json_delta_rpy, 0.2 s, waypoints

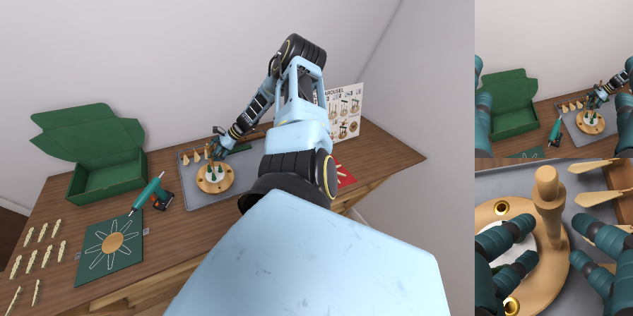R 419 -459 107, 54 47 -70, 64 -77 -3, 28, tips 19 -22 131, 19 22 131, -19 22 131, -19 -22 131. L 349 134 685, 47 -88 -7, -88 -47 -1, 112, tips 19 66 131, 19 -66 131, -19 -66 131, -19 66 131. Base. Head -63 49. Camera 89 -70 655, 30 -58 -76, -89 -46 0

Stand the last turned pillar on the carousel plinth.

{"right": {"position": {"x": 0.0, "y": 0.1, "z": 35.0}, "grip": 0.26, "thumb": {"thumb_x": 0.0, "thumb_y": 0.1, "thumb_z": 0.0}, "index": {"index_x": 0.0, "index_y": -0.1, "index_z": 0.0}, "middle": {"middle_x": 0.0, "middle_y": 0.1, "middle_z": -0.1}, "ring": {"ring_x": 0.0, "ring_y": -0.1, "ring_z": -0.1}}, "left": {"position": {"x": 0.0, "y": -0.2, "z": 0.0}, "rotation": {"roll": 0.0, "pitch": -0.1, "yaw": 0.0}}}
